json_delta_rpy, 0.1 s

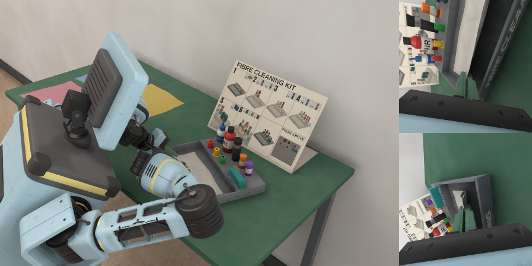R 485 -85 46, 76 1 -64, -64 -1 -77, 2. L 483 96 45, 77 2 -64, -64 -1 -77, 2. Base. Camera 82 -979 920, 35 75 -56, 92 -39 6

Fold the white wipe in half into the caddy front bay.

{"right": {"grip": 0.13}, "left": {"grip": 0.13}}
